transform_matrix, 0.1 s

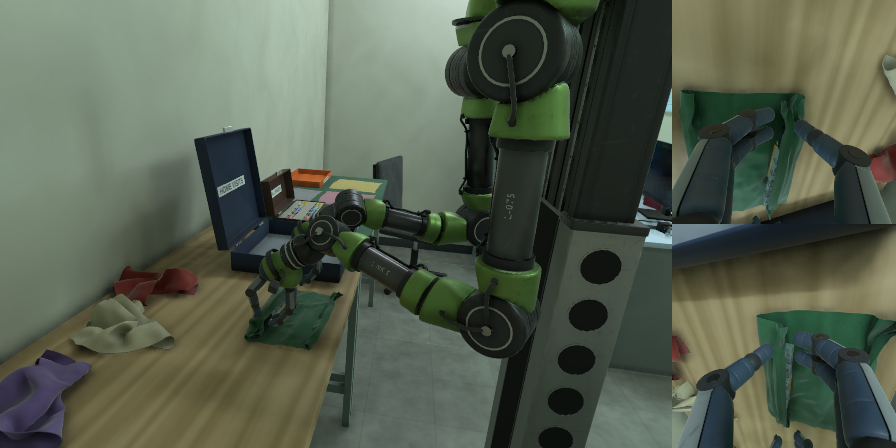R 478 -126 881, 28 1 -96, -96 0 -28, 22, tips 0 -20 145, 12 19 147, -12 19 147. L 489 76 878, 28 1 -96, 96 1 28, 21, tips 0 20 145, 12 -19 147, -12 -19 147. Base. Camera 219 847 1356, 15 -94 -31, -98 -18 5
right matrix: 0.006 -0.959 0.282 0.478 -1.000 -0.005 0.006 -0.126 -0.004 -0.282 -0.959 0.881; gripper: 0.022; thumb: 0.000 -0.020 0.145; index: 0.012 0.019 0.147; middle: -0.012 0.019 0.147
left matrix: -0.012 0.959 0.282 0.489 1.000 0.010 0.007 0.076 0.004 0.283 -0.959 0.878; gripper: 0.021; thumb: 0.000 0.020 0.145; index: 0.012 -0.019 0.147; middle: -0.012 -0.019 0.147
base: 0.000 0.000 0.000

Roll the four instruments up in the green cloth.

right matrix: 0.006 -0.971 0.238 0.464 -1.000 -0.005 0.003 -0.127 -0.002 -0.238 -0.971 0.888
left matrix: -0.012 0.971 0.239 0.475 1.000 0.011 0.005 0.075 0.002 0.239 -0.971 0.886; middle: -0.012 -0.019 0.146
